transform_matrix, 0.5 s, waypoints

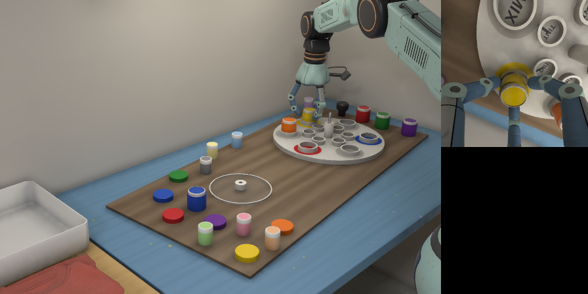R 543 -385 57, 1 0 -100, -1 100 0, 45, tips 0 -31 145, 26 15 145, -27 15 145. Base. Camera -218 971 628, 57 -71 -41, -78 -63 1
matrix: -1.000 -0.008 0.006 0.543 -0.008 1.000 -0.001 -0.385 -0.006 -0.001 -1.000 0.057; gripper: 0.045; thumb: 0.000 -0.031 0.145; index: 0.026 0.015 0.145; middle: -0.027 0.015 0.145
base: 0.000 0.000 0.000

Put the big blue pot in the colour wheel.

matrix: -1.000 -0.008 0.006 0.543 -0.008 1.000 -0.001 -0.384 -0.006 -0.001 -1.000 0.069; gripper: 0.053; thumb: 0.000 -0.034 0.146; index: 0.030 0.017 0.146; middle: -0.030 0.017 0.146
